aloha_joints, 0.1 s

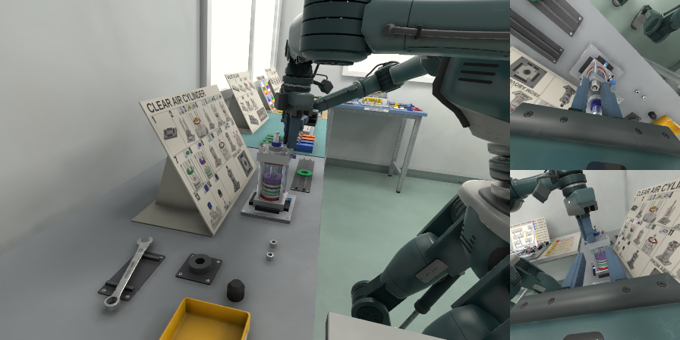R joints 39 70 -66 85 -6 70 -117, 424 -256 967, 12 99 -1, 99 -12 0, 34. L joints 89 -1 -94 82 -91 86 -73, 419 -91 951, 1 0 -100, -41 91 0, 21. Torso joints 415. Base. Camera 376 608 1143, 16 -92 -37, -98 -20 7
[1.551, -0.021, -1.646, 1.423, -1.589, 1.495, -1.273, 0.19, 0.681, 1.222, -1.143, 1.491, -0.098, 1.223, -2.034, 0.31, 0.415, 0.000, 0.000, 0.000]

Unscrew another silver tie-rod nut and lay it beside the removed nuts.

[1.550, -0.021, -1.645, 1.420, -1.587, 1.496, -1.273, 0.02, 0.681, 1.222, -1.143, 1.491, -0.098, 1.223, -2.034, 0.31, 0.415, 0.000, 0.000, 0.000]
